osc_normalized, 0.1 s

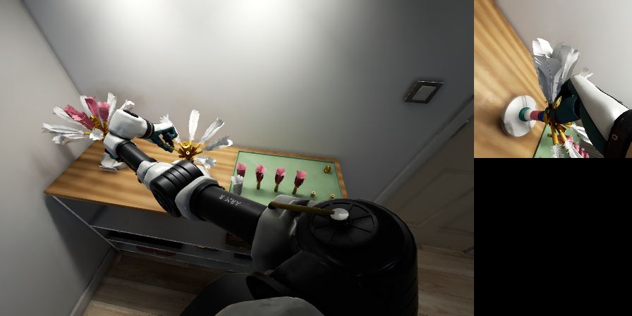R 641 -290 1014, -28 -23 -93, 63 -77 0, 0, tips 16 35 125, 17 57 125, 7 44 66, -10 42 59, -21 40 53. Base. Head -46 46. Camera 50 -61 1552, 48 -50 -72, -72 -70 0

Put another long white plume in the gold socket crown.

[0.000, 0.000, 0.000, 0.000, 0.000, 0.000, 1.00, 0.000, 0.000, 0.000, 0.000, 0.000, 0.000, 0.000, 0.000, 0.000, 0.000, 0.000, 0.000, 0.000, 0.000, 0.000, 0.000, 0.000, 0.000, 0.000, 0.000]
